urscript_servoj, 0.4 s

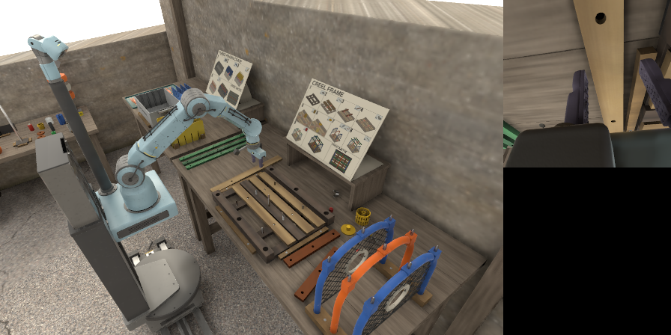R joints 15 48 12 89 -26 52 -16, 632 -77 51, 0 0 -100, 7 -100 0, 49. Torso joints 496. Base. Camera -2 -1177 950, 39 70 -60, 84 -53 -8
servoj([0.2636, 0.8459, 0.2080, 1.5468, -0.4567, 0.8996, -0.2720])
rq_move(81)
set_torso([0.496])
set_base([0.000, 0.000, 0.0000])

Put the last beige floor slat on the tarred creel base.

servoj([0.2623, 0.8558, 0.2057, 1.5487, -0.4550, 0.8870, -0.2672])
